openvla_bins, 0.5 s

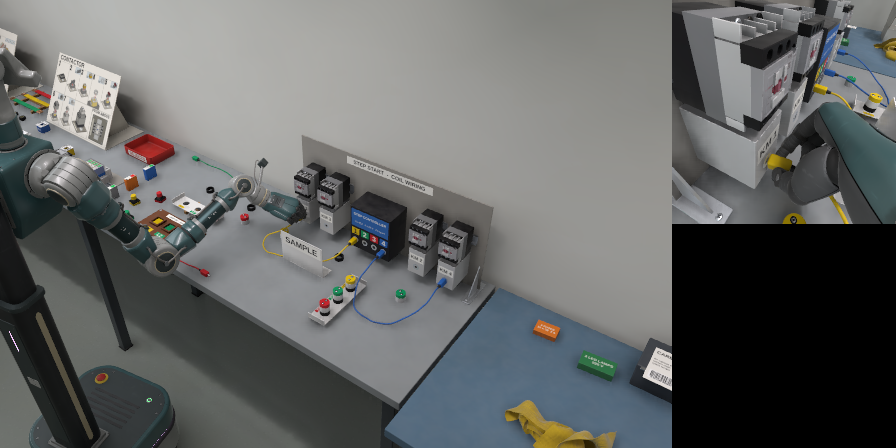R -115 -26 1980, 40 44 81, 85 15 -50, 2, tips 12 34 123, 16 58 125, 7 45 62, -10 43 56, -22 42 51. Base. Camera 1255, -2 -80 -61

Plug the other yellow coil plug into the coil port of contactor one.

126 130 126 128 128 128 0 129 128 128 128 128 128 128 128 128 128 128 128 128 128 128 128 128 128
